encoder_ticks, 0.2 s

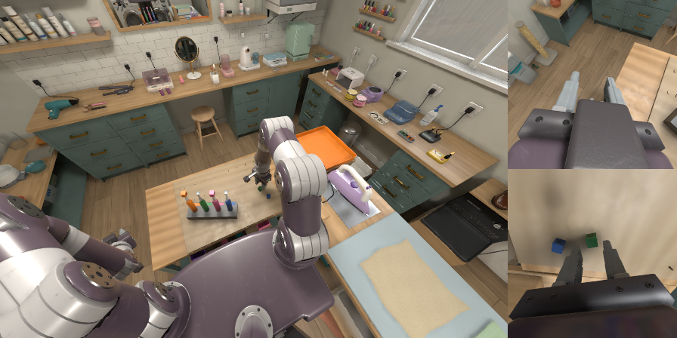R joints 12 35 49 79 1 17 58, 422 -265 65, 1 0 -100, 95 33 1, 36. L joints 30 15 49 130 1 -69 -15, 365 365 217, 71 42 -57, 36 -91 -22, 44. Torso joints 860. Base. Camera 8 -31 866, 53 -25 -81, -42 -91 0
2185,2442,2607,2943,2056,2242,2711,36,2384,2214,2608,3524,2058,1265,1876,44,860,0,0,2048

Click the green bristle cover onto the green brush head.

2184,2465,2610,2929,2056,2230,2712,36,2384,2214,2608,3524,2058,1265,1876,44,860,0,0,2048
